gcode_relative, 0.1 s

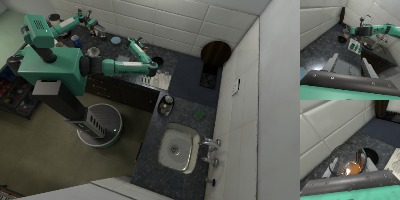R 560 -589 1069, 42 -71 -57, -86 -51 0, 67. L 650 -175 1176, -32 -88 -34, -93 22 30, 69. Base. Camera -570 -575 2223, 42 -4 -91, -1 -100 4

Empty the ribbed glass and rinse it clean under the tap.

T1 G91 G1 X-11.6 Y8.7 Z5.8 A0.0 B0.0 C-0.5 S57.3
